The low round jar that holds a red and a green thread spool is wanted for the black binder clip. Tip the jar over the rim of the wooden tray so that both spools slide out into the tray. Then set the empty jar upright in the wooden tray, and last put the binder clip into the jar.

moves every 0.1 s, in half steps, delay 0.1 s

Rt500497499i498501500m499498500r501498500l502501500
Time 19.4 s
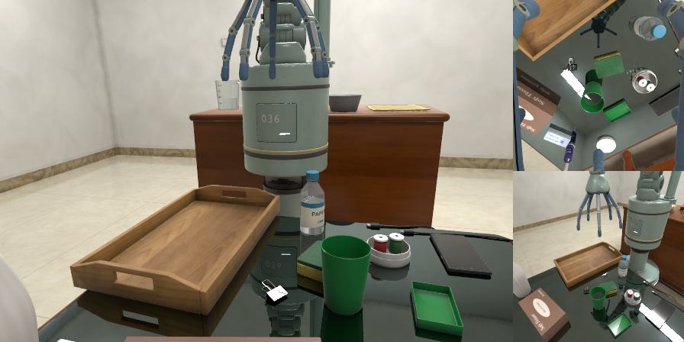C516 R510500408500600500596500472182t500400692i595469692m559581692r441581692l405469692e513392452

Rt500492497i495501501m497496501r503496501l505501501
Ri483505505m490486505r510486505l517505505
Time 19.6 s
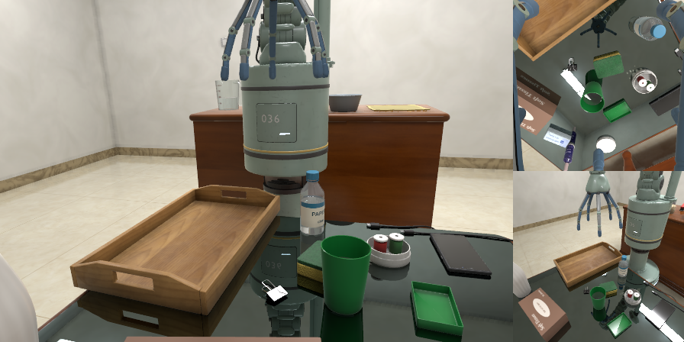C516 R510500408500600500596500472182t500398691i593470692m558579692r442579692l407470692e513392452

Ri483505504m490486504r510486504l517505504
Ri483505504m490486504r510486504l517505504
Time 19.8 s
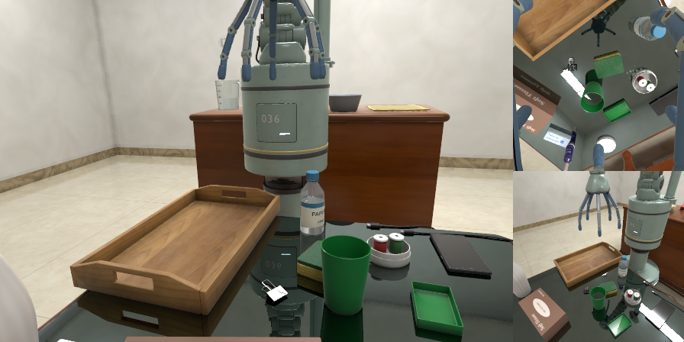C516 R510500408500600500596500472177t500392689i583473695m552571695r448571695l417473695e513392452

Ri483505503m490486503r510486503l517505503
Ri483505502m490486502r510486502l517505502
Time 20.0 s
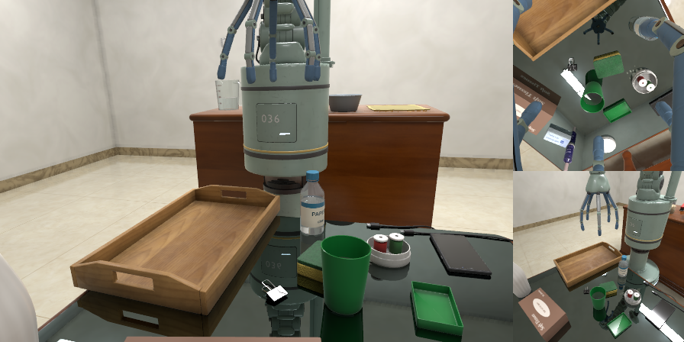C516 R510500408500600500596500472163t500392689i573476697m546563697r454563697l427476697e513392452

Rt500499499i483506501m490486501r510486501l517506501
Rt500497499i483505500m490486500r510486500l517505500
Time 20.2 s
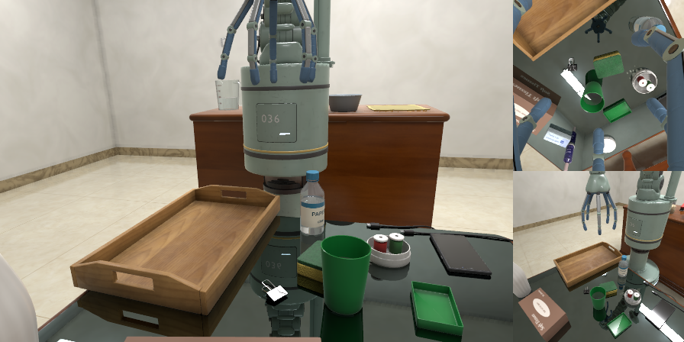C516 R510500408500600500596500472147t500392689i561480698m538553698r462553698l439480698e513392452

Rt500498500i483505500m490486500r510486500l517505500
Ri483505499m490486499r510486499l517505499
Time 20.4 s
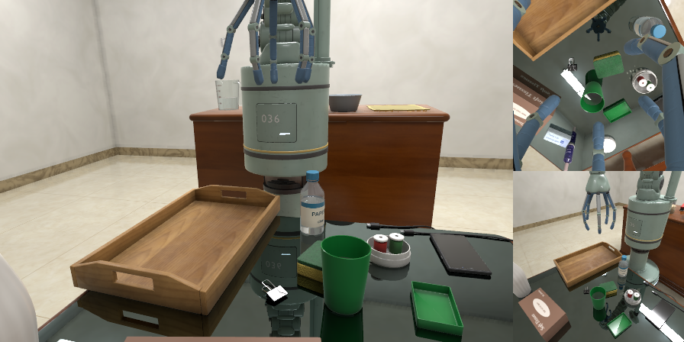C516 R510500408500600500596500472133t500390688i550484698m532544698r468544698l450484698e513392452

Rt500497499i483505498m490486498r510486498l517505498
Rt500495498i484505497m490486497r510486497l516505497
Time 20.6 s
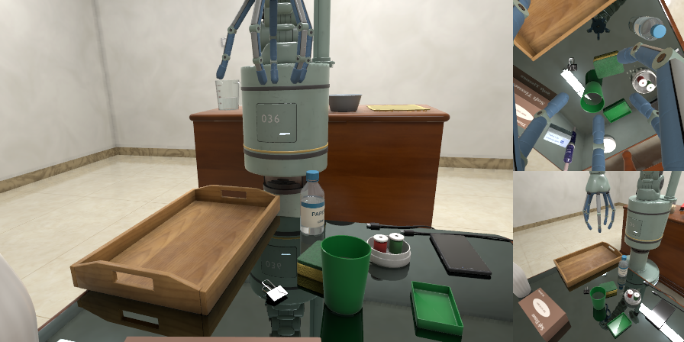C516 R510500408500600500596500472118t500389688i539487698m525534698r475534698l461487698e513392452

Rt500495498i484505497m490486497r510486497l516505497
R505504497t500495498i484505496m490487496r510487496l516505496
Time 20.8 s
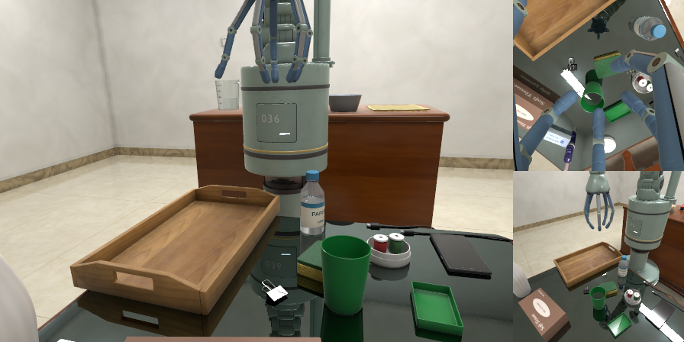C516 R510500408500600500596500472106t500385686i528491696m518525696r482525696l472491696e513392452

R519522487496496501500i486505497m491488497r509488497l514505497
R537544477492492499500i490503497m493490497r507490497l510503497
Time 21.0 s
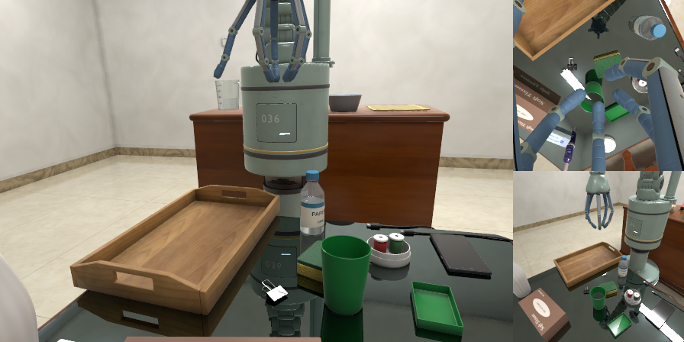C516 R511501408500600500596500473093t500382685i518494693m512516693r488516693l482494693e513392451

R554564470489490501500m496494499r504494499
R565578469487488500500
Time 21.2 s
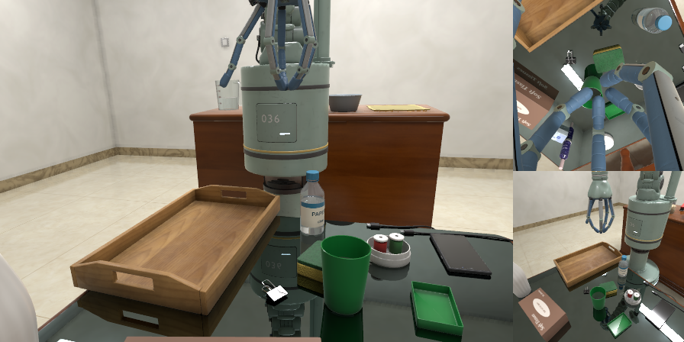C516 R515506404500600497597499476084t500381685i511496692m507510692r493510692l489496692e515395450

R578586469485486501500
R582590468481486500500
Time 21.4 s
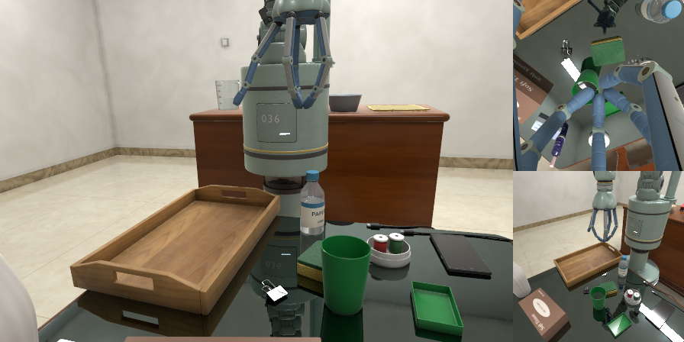C516 R522515401500600492598499480082t500381685i511497691m506509692r494509692l489497691e520400446

R587596474479486499500
R585598484480486497500
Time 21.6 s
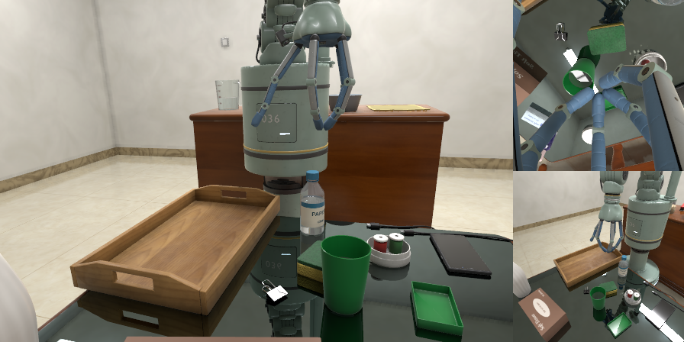C516 R531524397500599486599498486081t500381685i511497691m506509692r494509692l489497691e527406443

R587596493480484497500
R587596499478484497500
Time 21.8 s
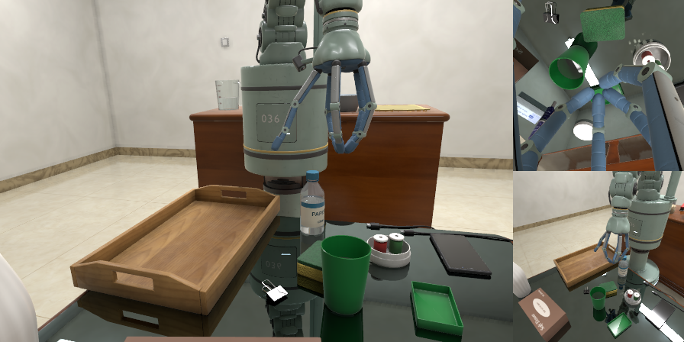C516 R540535395501598480600497491081t500381685i510497691m506509692r494509692l489497691e533413441

R585598510475484498500
R584598520473482497500
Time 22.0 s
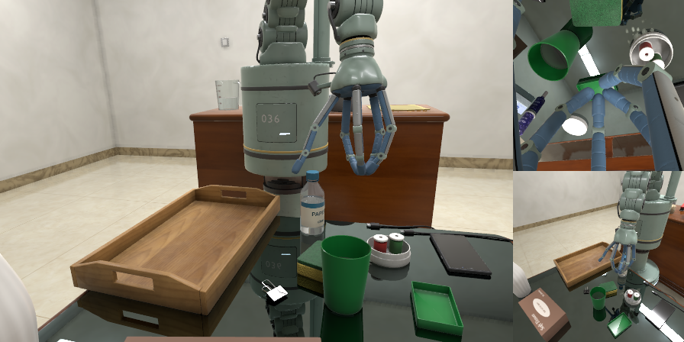C516 R549545395503596473600496497081t500381685i510497691m506509692r494509692l489497691e541421440

R583598530472478497500
R579592541471476499500
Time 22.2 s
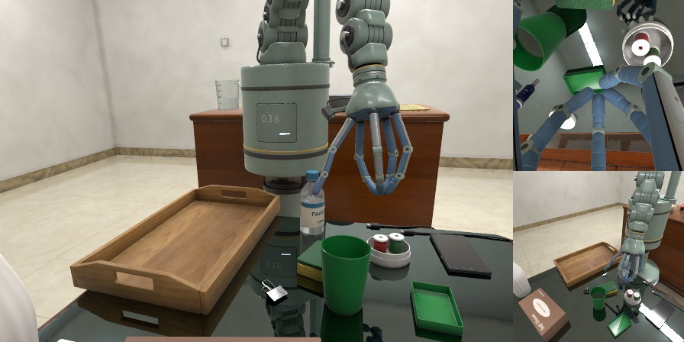C516 R558555396505594465600496504081t500381685i510497691m506509692r494509692l489497691e550430441

R576584551467474497500
R568574556467474497500
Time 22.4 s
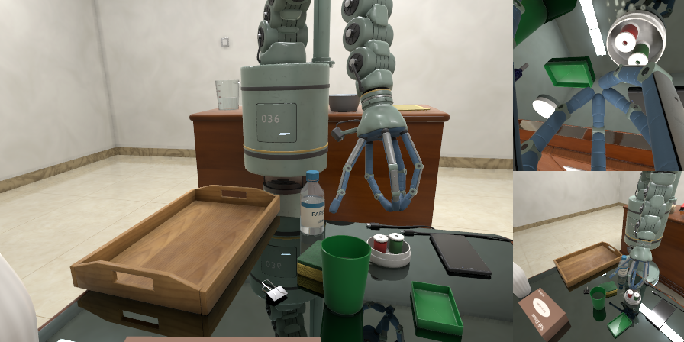C516 R567564400509590456599497513081t500381685i510497691m506509692r494509692l489497691e560440444

R556558554470474496500
R542542546475478498500
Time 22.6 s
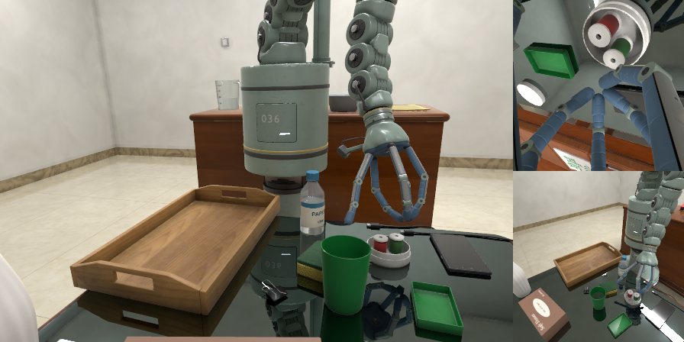C516 R574571405514584447597498523081t500381685i510497691m506509692r494509692l490497691e570451451

R523522527485486499500
R509508509
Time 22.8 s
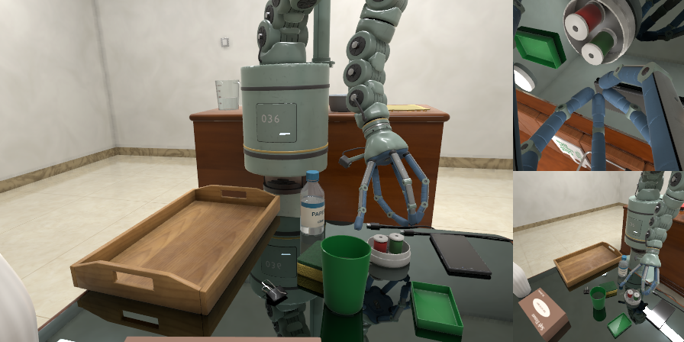C516 R578575409518580443595500530081t500381685i510497691m506509692r494509692l490497691e576460458

hold
hold
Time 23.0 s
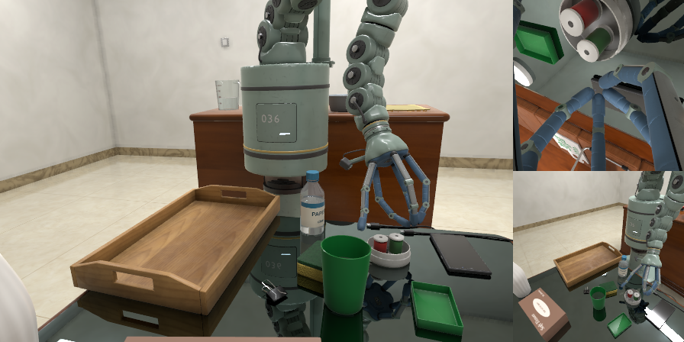C516 R579575410519579442595500531081t500381685i510497691m506509692r494509692l490497691e577462459

hold
hold
R498514499e492510487
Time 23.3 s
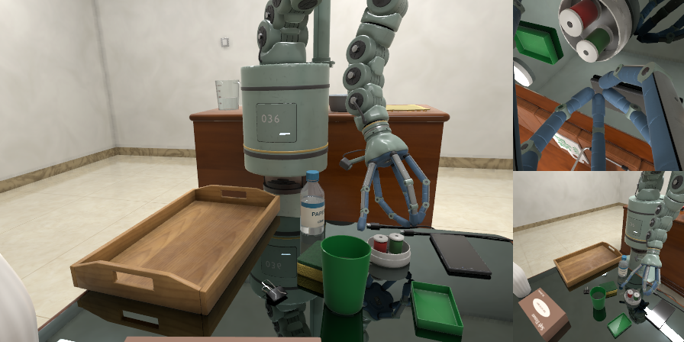C516 R579575410519579442595500531081t500381685i510497691m506509692r494509692l490497691e577462459

R498530499e487526483
R500542500
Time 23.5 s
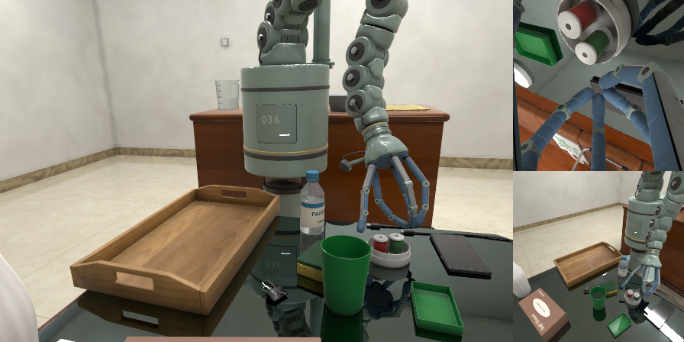C516 R578577409519579442595500531081t500381685i510497691m506509692r494509692l490497691e576463458

R502544501499500497500
R503542499
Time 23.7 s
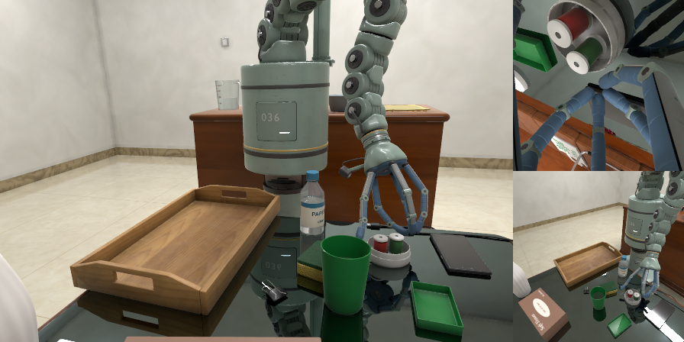C516 R579582409519579441595500531081t500381685i510497691m506509692r494509692l490497691e575467457

R497534501500500500500
R500522500
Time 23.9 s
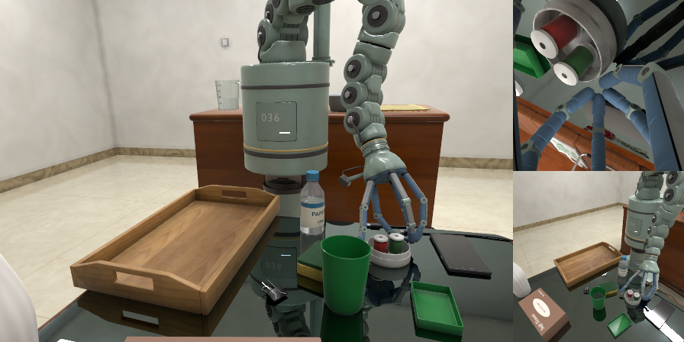C516 R578586410519579441595500530081t500381685i510497691m506509692r494509692l490497691e574472456

R503514499
R501508498
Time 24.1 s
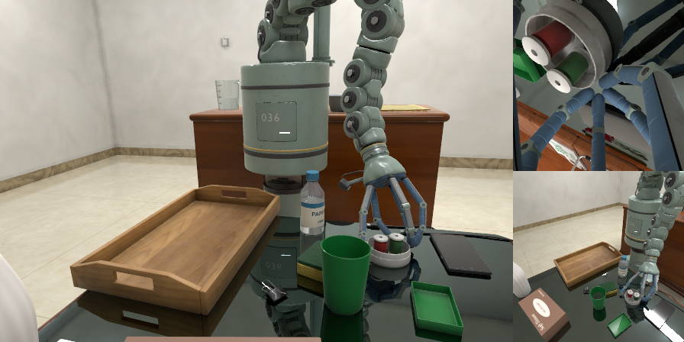C516 R579588410519579441595500531081t500381685i510497691m506509692r494509692l490497691e574474455

hold
R499500502
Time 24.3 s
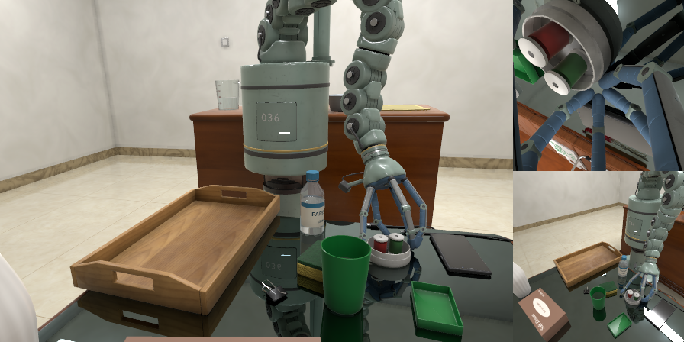C516 R579589409519579441595500531081t500381685i510497691m506509692r494509692l490497691e573475455

hold
hold
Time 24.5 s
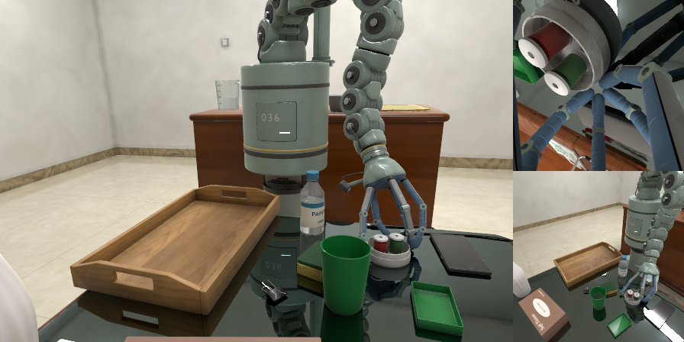C516 R578589410519579441595500531081t500381685i510497691m506509692r494509692l490497691e573475455

Rt500505501
Rt500508503
Rt500510504
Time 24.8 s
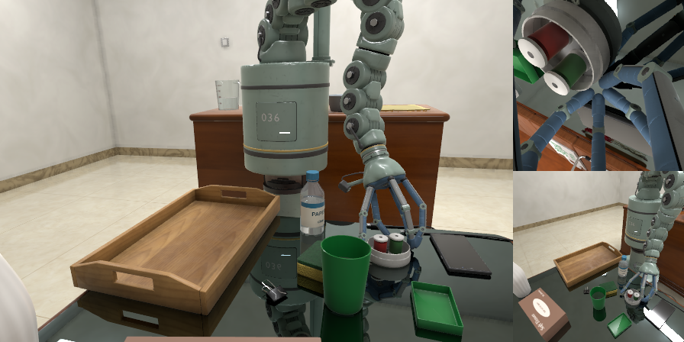C516 R579589410519579441595500531080t500383685i510497691m506509692r494509692l490497691e573475455

Rt500513505
Rt500511504
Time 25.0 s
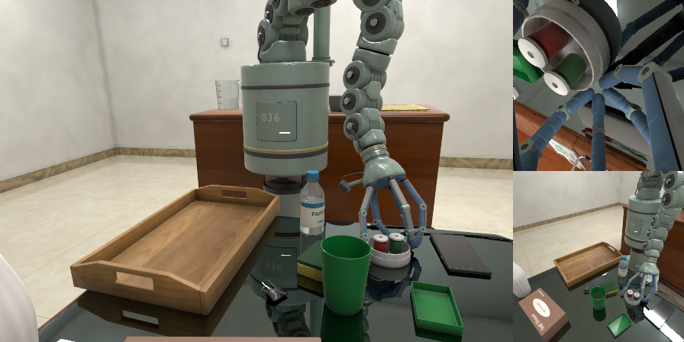C516 R579589410519579441595500531076t500390688i510497691m506509692r494509692l490497691e573475455

Rt500509502
Rt500508501
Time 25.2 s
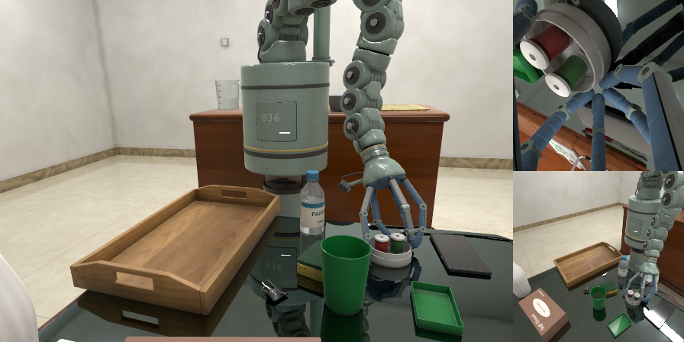C516 R579589410519579441595500531070t500398691i510497691m506509692r494509692l490497691e573475455

Rt500509501i500500501l500500501
Rt500513502
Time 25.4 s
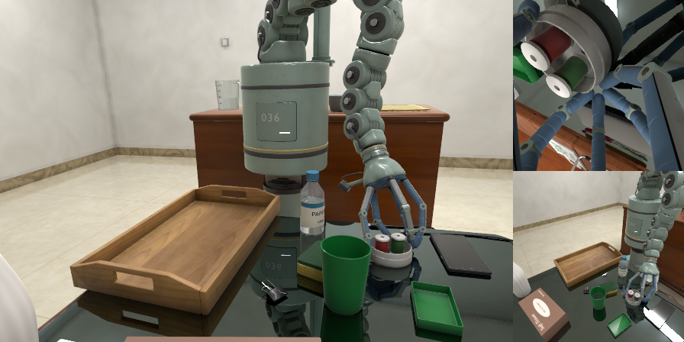C516 R579589410519579441595500531069t500400691i510497691m506509692r494509692l490497691e573475455

Rt500518504
Rt500524505i502499501
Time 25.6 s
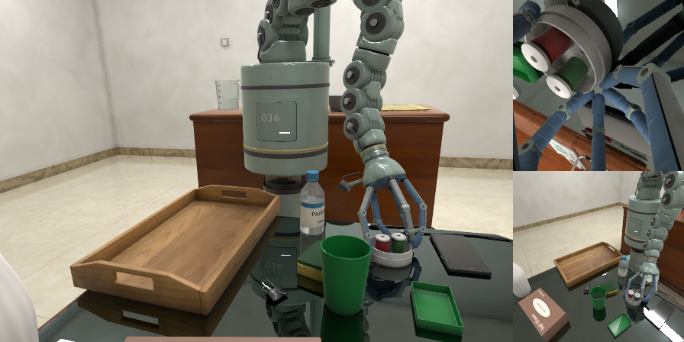C516 R579589410519579441595500531068t500402690i510497692m506509692r494509692l489497692e573475455

Rt500526505
Ri503499500l501500499
R501494498
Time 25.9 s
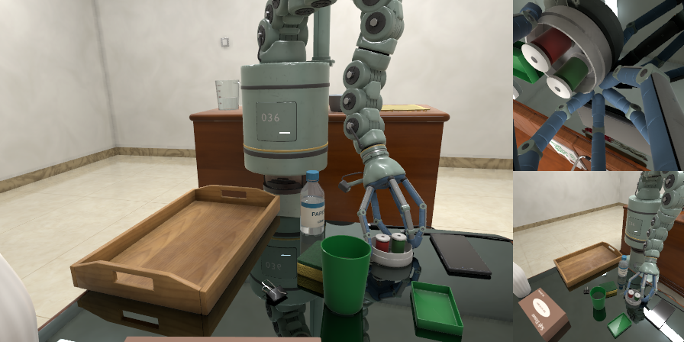C516 R579589410519579441595500531067t500403690i510497692m506509692r494509692l489497692e573475455

R500486500
R500472500i501500500
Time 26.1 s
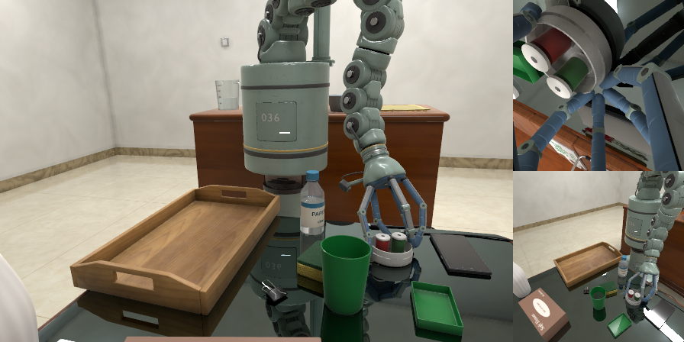C516 R579588409519579441595500531067t500403690i510497691m506509692r494509692l490497691e573475455

R500458500l499500500
R501450498i501500501
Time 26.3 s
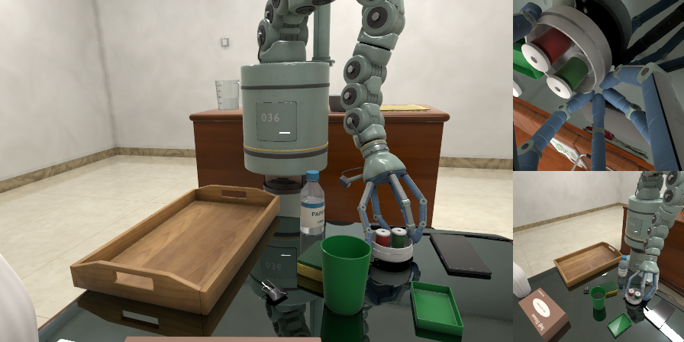C516 R579585410519579441595500531066t500404690i510497691m506509692r494509692l490497691e574473456

R500454500i502499501
R500468500i503499502
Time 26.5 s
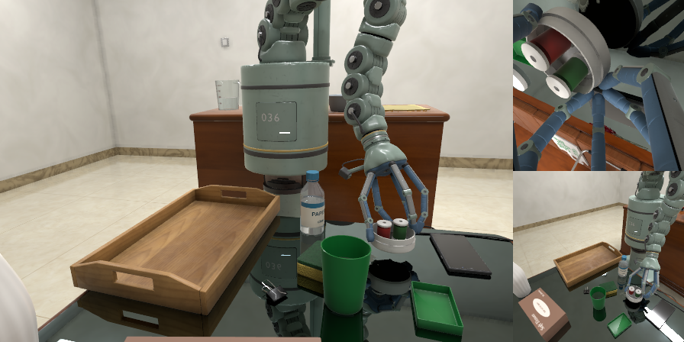C516 R578579410519579441595500531066t500404690i509497691m506509692r494509692l489496691e575468457

R502482501i505498502
hold
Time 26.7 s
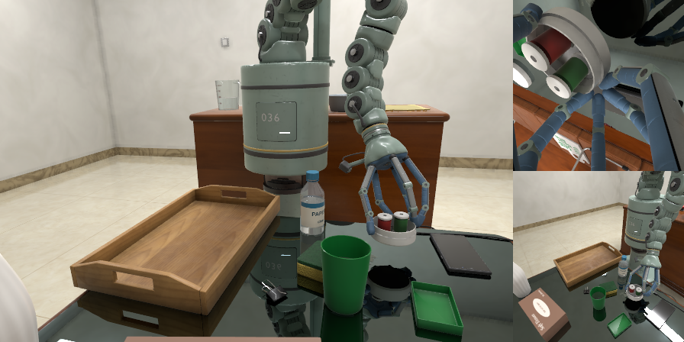C516 R579576409519579441595500531066t500404690i509497692m506509692r494509692l489496691e576464458

hold
R498502499
R496496499
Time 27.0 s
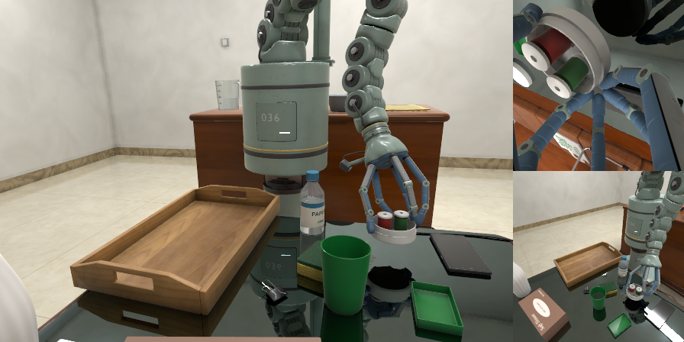C516 R579576410519579441595500531066t500404690i509497692m506509692r494509692l489497691e576463458

R486474497500504500500
R475448498500506500500
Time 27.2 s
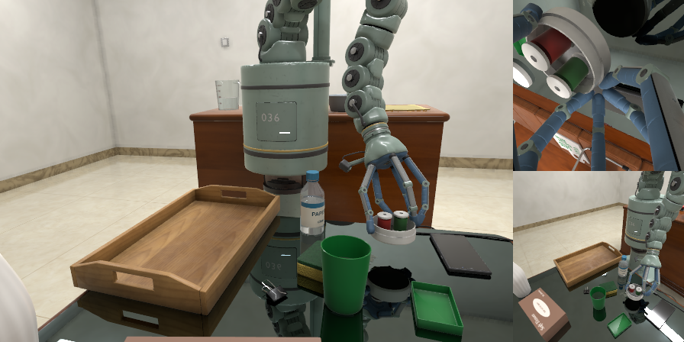C516 R578576409519579441595500531066t500404690i509497692m506509692r494509692l489497691e576463458

R463424498500510500500
R456408494500512500500
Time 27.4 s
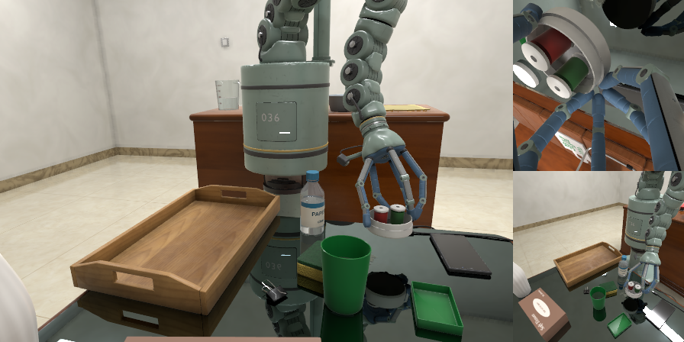C516 R576571409518579441596500529066t500404690i509497692m506509692r494509692l489497691e575458459

R448408493499514502500
R439418492499516502500
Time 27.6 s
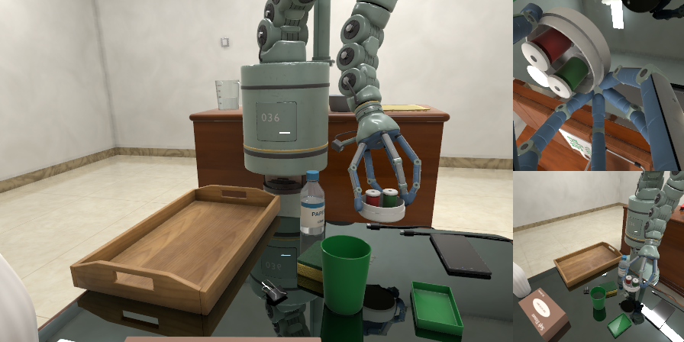C516 R571561409516579440597499525066t500404690i509497692m506509692r494509692l489497691e573449460

R427440490500518500500
R413464490500522500500
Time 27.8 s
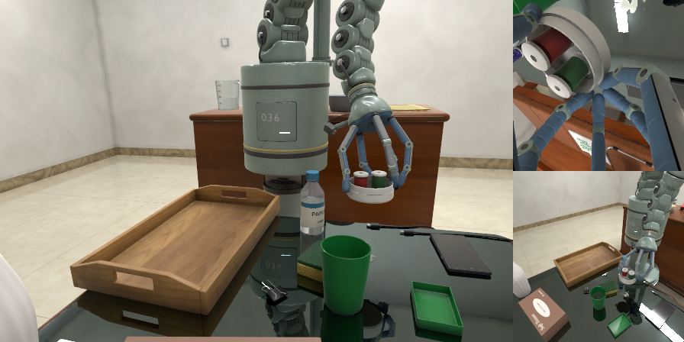C516 R565553408512579440598500520066t500404690i509497692m506509692r494509692l489497691e570440460

R401484486500526500500
R397494487499526502500
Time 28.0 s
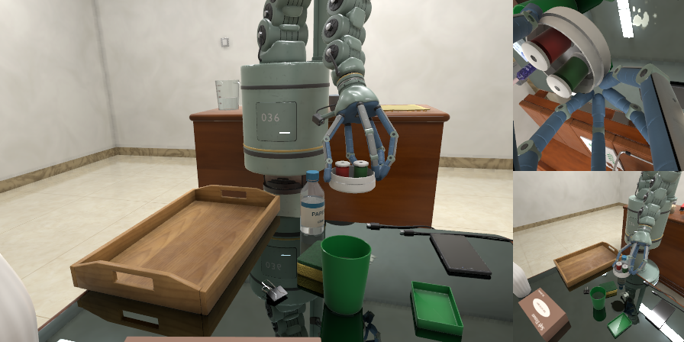C516 R555549407508579439599499512066t500404690i509497692m506509692r494509692l489497691e564436459

R391500487499526502500
R390500489497528501500
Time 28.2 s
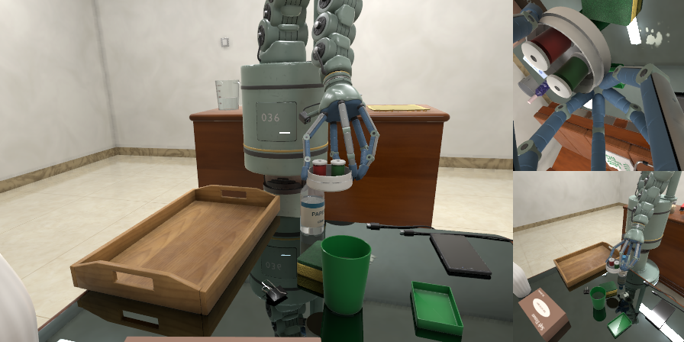C516 R544548406502579439600499503066t500404690i509497692m506509692r494509692l489497691e558436456

R388500488499528502500e418496468
R389500490499528502500
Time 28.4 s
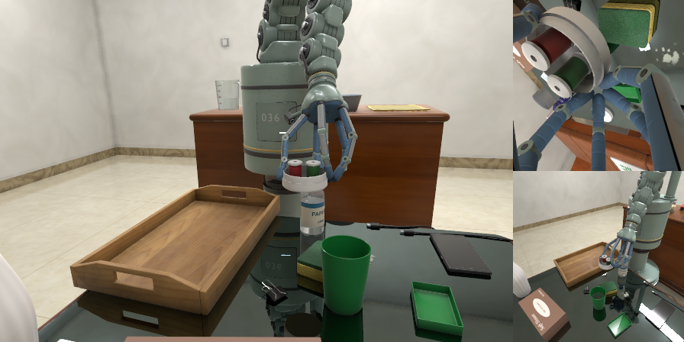C516 R532548405496579439600499493066t500404690i509497692m506509692r494509692l489497691e552436453

R388500488500528500500
R391502487499528502500
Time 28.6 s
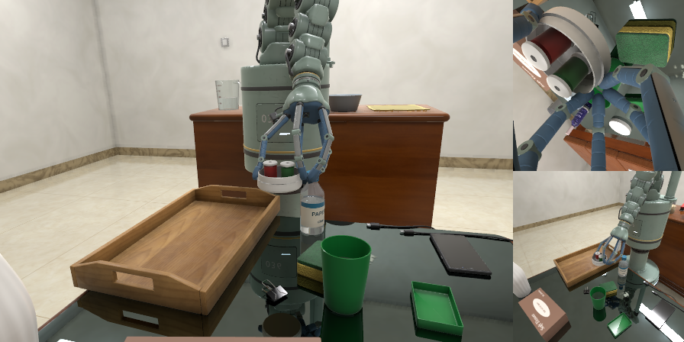C516 R520548404490579440599500483066t500404690i509497692m506509692r494509692l489497691e542435450

R395512486499526502500
R405530489499524502500
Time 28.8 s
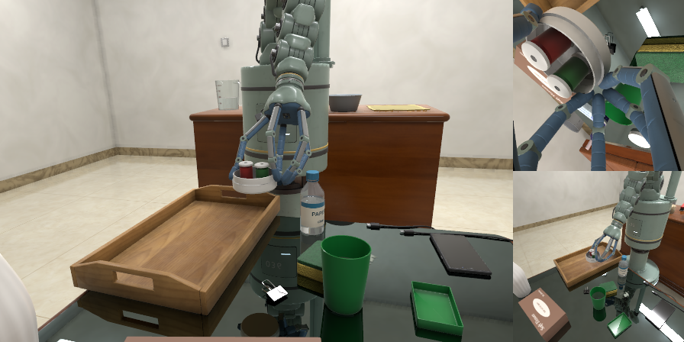C516 R508548403484579441596500473066t500404690i509497692m506509692r494509692l489497691e534435448

R417554491500520500500
R428574495500518500500
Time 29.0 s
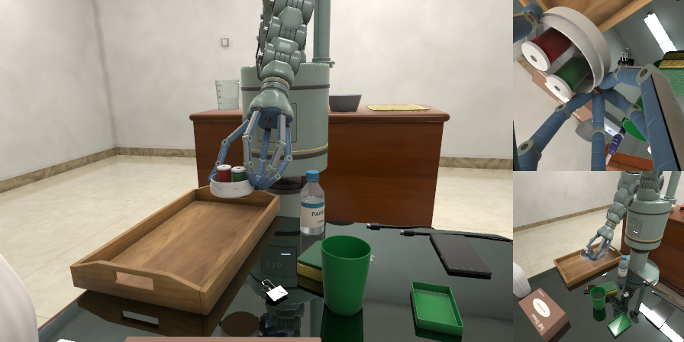C516 R497551401479579442594500465066t500404690i509497692m506509692r494509692l489497691e528438445

R437572492497522497500
R446562492494526492500
